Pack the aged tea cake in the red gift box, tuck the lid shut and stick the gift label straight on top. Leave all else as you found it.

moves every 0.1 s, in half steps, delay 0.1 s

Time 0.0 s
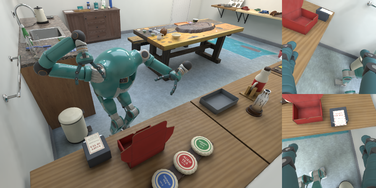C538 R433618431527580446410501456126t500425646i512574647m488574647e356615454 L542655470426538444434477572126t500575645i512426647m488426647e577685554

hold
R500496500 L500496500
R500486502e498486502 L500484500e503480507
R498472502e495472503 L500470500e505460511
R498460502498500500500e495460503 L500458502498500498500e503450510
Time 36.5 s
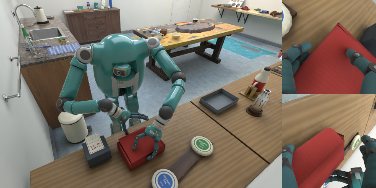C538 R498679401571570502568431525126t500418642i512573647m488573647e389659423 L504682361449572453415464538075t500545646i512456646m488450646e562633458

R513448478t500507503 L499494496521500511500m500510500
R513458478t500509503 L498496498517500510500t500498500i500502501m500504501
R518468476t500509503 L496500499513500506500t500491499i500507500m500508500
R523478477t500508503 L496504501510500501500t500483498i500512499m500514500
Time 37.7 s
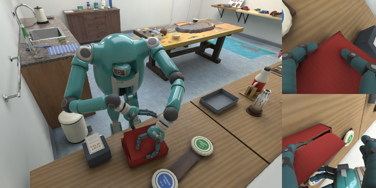C538 R509668397570571503569431523126t500422644i512573647m488573647e401653415 L505679360443571458418455535060t500534644i512468646m488447646e559632455

Rt500513505 Li500497500
R509492491493496493500t500514505 L491518509505502495500t500504501i500497500m500508500
R507492493493504493500 L493518503507508497500
R505492495493510495500t500514504 L496516497508514497500t500504501
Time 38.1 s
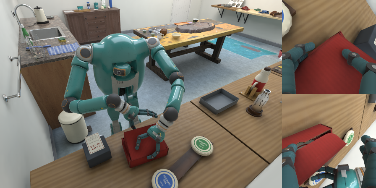C538 R509669397570571502569431522126t500424645i512573647m488573647e402653415 L505679360443572460418455536064t500536644i512463646m488447646e558631455

R502492498493512495500 L499514494508516497500
R500490500495510495500 L499512494508516499500t500502501m500505501
R500486498496506497500t500505501 L501508496508510499500
R503484492t500501501 L498506498508504499500
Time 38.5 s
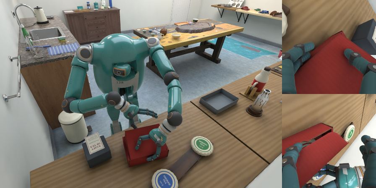C538 R509668397571570494570430516122t500434648i512573647m488573647e401655416 L506680358438573471424451542066t500540645i512463646m488453646e549628450

R506486487t500499500 L500506500506502499500
R507490481t500497499 L498508500504500499500
R509492477t500497499 L498508500504500499500
R513494478t500496499
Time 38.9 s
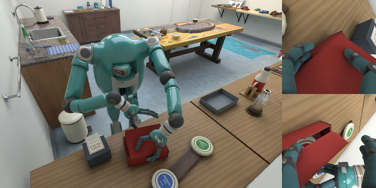C538 R510666395571570493570430516124t500432648i512573647m488573647e402654416 L506680358437573474424448540066t500541645i512463646m488453647e542625447

R517496482t500496499 L498508502499502496500
R522500489t500497499 L497510504495502495500
R527500496 L497512504493500495500
R528500502t500501500 L497512504491500495500
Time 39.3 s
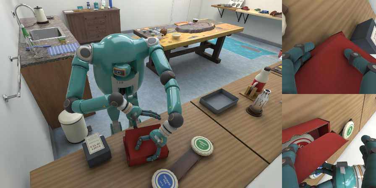C538 R514667392571570493570430516126t500424645i512573647m488573647e405653414 L506680358437573473424450542066t500541645i512463646m488453647e543625447

R530500504 L497514506489500492500
R527500506t500503501 L497514506489500492500
R518496503t500504502 L497514506
Rt500505502 L497512504499502496500
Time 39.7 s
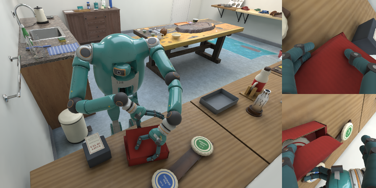C538 R519667394571570493570431516126t500423644i512573647m488573647e410653414 L506680358439572467423455545066t500541645i512463646m488453647e551629451

Rt500506502
hold
R503494496t500506502 L499512504499500496500
R491496493t500506502 L499514504493500493500t500501500i500498501
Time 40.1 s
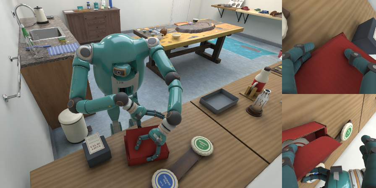C538 R519667394571570493570431516126t500424645i512573647m488573647e410653414 L505680358439572467423455545066t500541645i512463646m488453647e551629451

R477496489 L497516506489500492500t500504501i500494501
R468496485t500504502 L497520510485500490500t500505500i500492500
R464496485t500501501e471504506 L495520509481500489500t500505500
R459494490t500499500 L497522510479502489500t500505500
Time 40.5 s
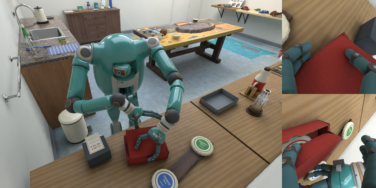C538 R514668392572570493570430516125t500431647i512573647m488573647e406653415 L506680359442571460421463548072t500544645i512456647m488454647e556631454

R454488495t500497499 L496522512478502487500t500504500
R447482506t500496499 L498526512480502487500
R443472518t500495498 L499530510480504487500
R442456524 L499530506480504485500t500499501
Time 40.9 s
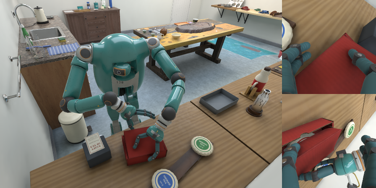C538 R504665394572569493569430516126t500428647i512573647m488573647e398654417 L505681359445566448419474553078t500550645i512454646m488454647e562635459

R444448522t500498499 L499526504480502485500
R465466517 L500512502485502490500t500498501
Lt500496501
hold
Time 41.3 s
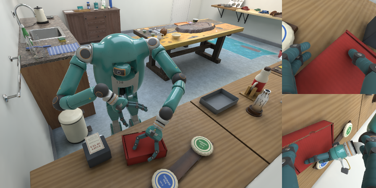C538 R495657398572569492570430517126t500425645i512573647m488573647e389651417 L505683360448563442418485556078t500549646i512454646m488454647e565637462

Lt500497500
Lt500496500
hold
Lt500496500
R500498498 Lt500496500
Lt500495500
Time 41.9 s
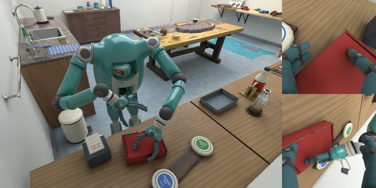C538 R495657398572570493570430517126t500425645i512573647m488573647e389651417 L504683360448563442419484556077t500549645i512454646m488454647e565637462

hold
hold
R473508502503508494500t500509500i500492500m500491500 L505502497508500499500t500497500i500498500m500498499
R447518506504516488500t500512500i500489500m500488500 L509490495518500503500m500498500
R424524511504522484500t500511500i500490500m500489500 L521466497518500503500m500498500
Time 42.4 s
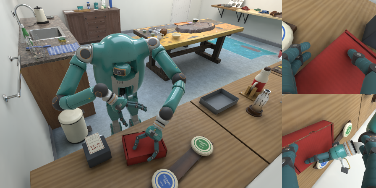C538 R493658398572568491569429515126t500428646i512571647m488571647e386652419 L505683360447564444419482556077t500548645i512454646m488454647e564637461

R411526512505524482500t500508499i500490499m500489499 L530448502514500502500t500502500
R408528511505524482500t500506500i500490500m500489500e404530605 L542450504503506496500t500503500
R406530507505526480500t500506500i500490500m500488500 L546460501489514490500
R407530503505526479500t500506500i500489500m500488500 L543470496482520483500
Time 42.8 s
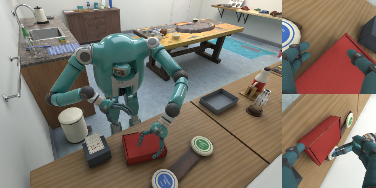C538 R474663400578559480561421501098t500441645i512556647m488555646e366658437 L511674360446568451420477555078t500547645i512453646m488452647e566631460

R407530499505524479500t500507500i500489500m500488500 L539478494477524478500
R406530495507522479500t500508500i500489500m500488500e442498619 L539484494475526478500
R406532491507522477500t500508500i500489500m500488500e455494613 L539488497477526477500
R407532485507522477500t500509500i500489500m500488500e467492602 L536490499477526477500
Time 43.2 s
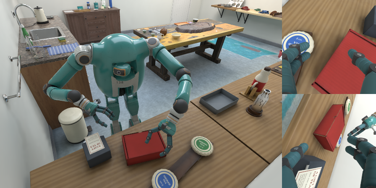C538 R453668400582547467546412488076t500449646i512544647m488541647e350659464 L520669359447568449429499571079t500549645i512453646m488452647e570628461

R408530481507520477500t500509500i500488500m500488500e483496589 L536490499477526477500
R412528477505518477500t500509500i500488500m500488500 L535490497479524479500
R419526476505518479500t500511500i500487500m500490500 L531492496481522481500
R434522478505514482500t500512500i500494500m500495500 L525494497484516484500
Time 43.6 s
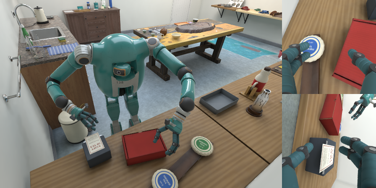C538 R433674395583534456527406477052t500460646i512530647m488527647e345659483 L528666359449567447446523581079t500549645i512453646m488452647e573627463

R454516483504510488500t500512500i500494500m500497500 L518494499488512488500
R475508490501504494500t500512500m500498500 L510496499
Rt500508498i500491498m500492498
Rt500503500i500499500m500499500 L500500500500500500500
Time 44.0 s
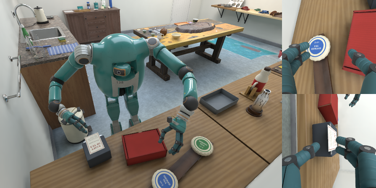C538 R422677392583527451516405474030t500474646i512521647m488521647e348662490 L533665358450567445456535583079t500549645i512453646m488452647e574626464

Rt500507498i500495498m500496499
Rt500501501i500502501m500503501
hold
Ri500503501
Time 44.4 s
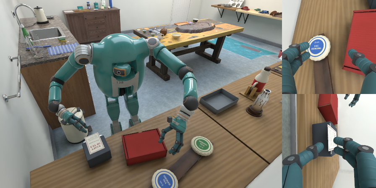C538 R422677392583527451516405474022t500479645i512518647m488519646e348662490 L533664358450567445456535583079t500549645i512453646m488452647e574626464

R502502500
hold
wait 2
R518506488502502500500
R536512477
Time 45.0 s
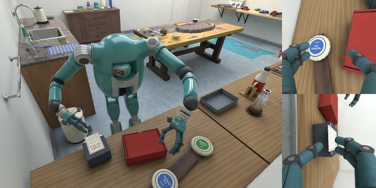C538 R422678392583527451516405474024t500479646i512520647m488520647e349662490 L533665358450567445456535583079t500549645i512453646m488452647e574626464

R538512473
R534512477
R531510480
R527508484
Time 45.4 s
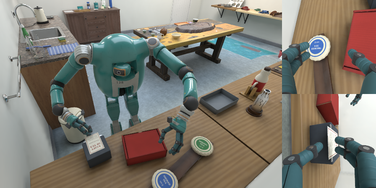C538 R430680387582528450516405473024t500479646i512520647m488520647e351665483 L533665358450567445456535583079t500549645i512453646m488452647e574626464

hold
R504502499
hold
hold
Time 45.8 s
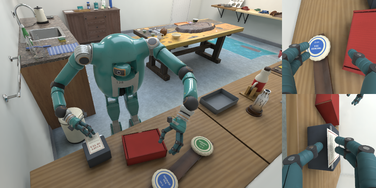C538 R434681384582528450516405473024t500479646i512520647m488520647e352666479 L533665358450567445456535583079t500549645i512453646m488452647e574626464

Rt500505500i500495500m500496500
Rt500506500i500494500m500495500
Rt500506500i500494500m500495500
Rt500506500i500494500m500495500
Rt500506500i500494500m500495500
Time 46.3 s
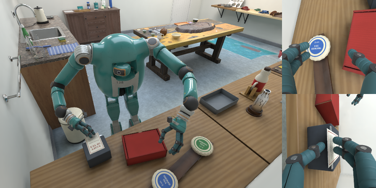C538 R434681384582528450516405473014t500484646i512515647m488516647e352666479 L533665358450567445456535583079t500549645i512453646m488452647e574626464

Rt500506500i500494500m500494500
Rt500506500i500494500m500494500
Rt500505500i500494500m500494500
Rt500502499i500498499m500498499
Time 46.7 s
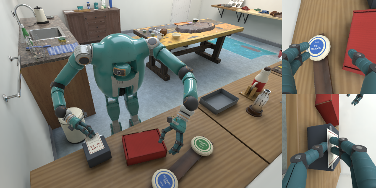C538 R434681384582528450516405473001t500491646i512508647m488510647e352666479 L533665358450567445456535583079t500549645i512453646m488452647e574626464

Rt500505497i500496497m500496497
Rt500508495i500495496m500493496
hold
Rt500508496i500494497
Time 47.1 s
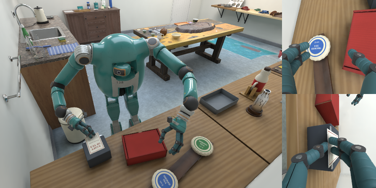C538 R434681384582528450516405473000t500492645i512507646m488510647e352666479 L533665358450567445456535583079t500549645i512453646m488452647e574626464

R496498501t500507497i500494498m500493497
R487486506
R478472513
R481452519m500494498 L498498500
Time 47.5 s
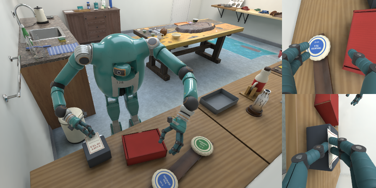C538 R433680385582528450515405473000t500493645i512506646m488509646e352666480 L533665358450567445456535583079t500549645i512453646m488452647e574626464

R497434518498502498500i500493497
R529424510498504498500
R558428504500506500500
R585454502500508500500e529526452
